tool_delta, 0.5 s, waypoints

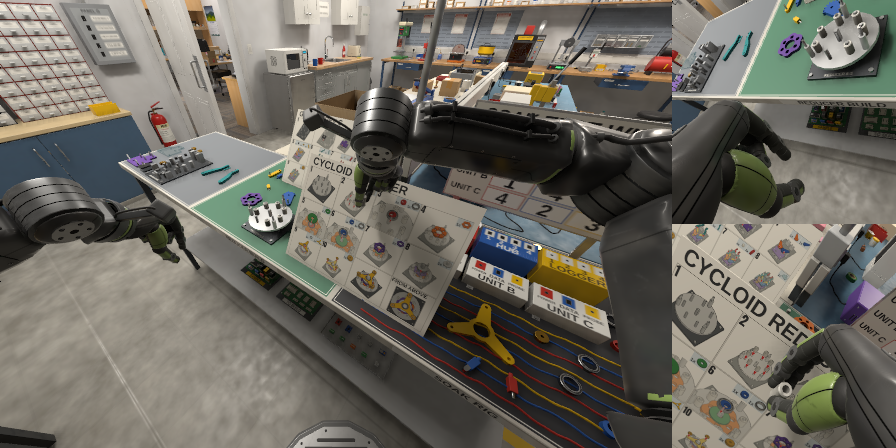R 55 277 396, -15 98 10, 43 -2 90, 7, tips 15 36 124, 24 56 125, 7 60 125, -10 43 56, -22 42 51. L -344 367 327, 0 100 1, 13 1 -99, 12, tips 15 -28 125, 15 -66 126, 6 -44 74, -10 -40 66, -21 -39 59. Base. Head 0 41. Camera 1397, 0 66 75, 100 0 0

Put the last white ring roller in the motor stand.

R633443630504501476493t500508498i499498499m500495498r500500500l500500501 L500500500500500500499t500500500i500500500m500500499r500500500l500500500 B500500500 E500500
